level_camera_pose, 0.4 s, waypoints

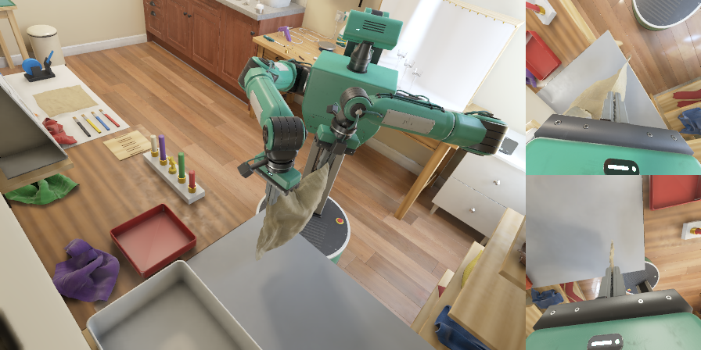R 106 593 563, 3 100 4, -70 0 71, 2. L 261 593 712, -16 98 -9, 99 16 -1, 2. Base. Camera 1727, 10 67 74, 99 -14 0
R527648391503600504430500571002 L565648428484598491599516499002 B500500500

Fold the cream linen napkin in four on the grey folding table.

R526648390503600504430499571000 L565648428487599493595510472000
